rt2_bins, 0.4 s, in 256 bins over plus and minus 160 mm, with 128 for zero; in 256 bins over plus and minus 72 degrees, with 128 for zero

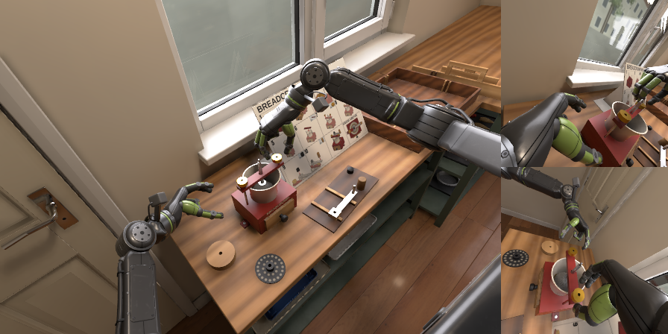R 574 -72 197, -5 5 -100, 42 91 3, 38, tips 15 21 124, 24 74 125, 7 73 125, -10 41 58, -21 39 53. L 581 140 142, -16 -83 -53, -98 20 -1, 87, tips 15 4 124, 24 -98 125, 6 -97 125, -10 -40 66, -21 -39 59. Base. Camera 109 237 682, 66 -31 -69, -54 -83 -13

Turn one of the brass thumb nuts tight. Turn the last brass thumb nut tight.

0 118 112 135 140 146 96 153 128 128 128 127 127 128 128 128 128 128 128 129 128 128 130 128 128 128 128 128 128 24 128 128 128 128 128 128 128 128 128 128 128 128 128 128 128 128 128 128
